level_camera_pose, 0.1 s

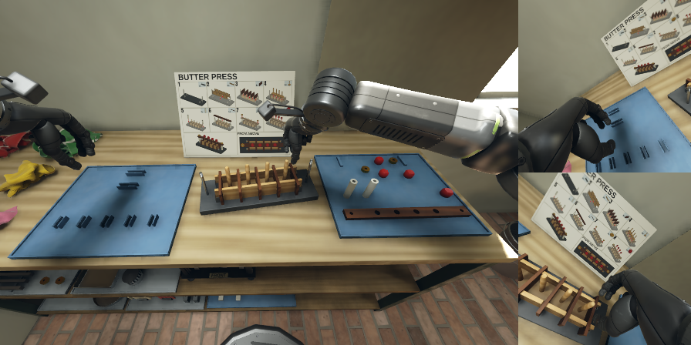R 85 342 403, -2 100 -4, -9 4 100, 32, tips 15 23 124, 24 71 125, 7 71 125, -10 41 66, -21 39 59. L -376 259 302, 0 100 0, 16 0 -99, 26, tips 15 -26 124, 24 -67 126, 7 -68 125, -10 -40 66, -21 -39 60. Base. Head 6 37. Camera 497, -1 72 70, 100 1 0
R521586351498600496491504600032t500500500i500500500m500500500r500500500l500500500 L406565326500600500516500401026t500500500i500500500m500500500r500500500l500500500 B500500500 E500500

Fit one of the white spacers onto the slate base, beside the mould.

R533582348499600497491503600035t500498500i500502500m500502500l499500499 L406565325500600500516500401026t500501500l500500499
